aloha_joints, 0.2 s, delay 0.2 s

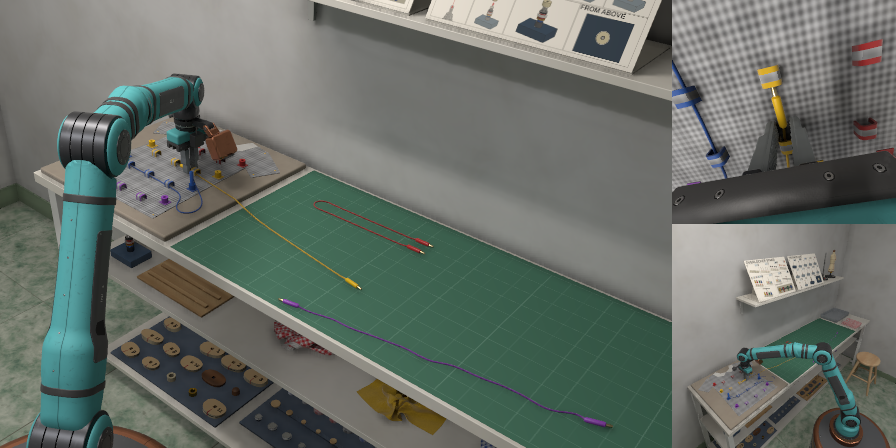R joints -43 24 82 0 74 121, 664 560 34, 0 0 -100, 98 21 0, 17. Base. Camera -240 -1155 1054, 54 65 -53, 78 -62 4
[-0.747, 0.411, 1.434, 0.002, 1.290, 2.103, 0.15, 0.000, 0.000, 0.000]

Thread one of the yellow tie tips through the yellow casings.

[-0.746, 0.410, 1.434, 0.001, 1.292, 2.102, 0.00, 0.000, 0.000, 0.000]
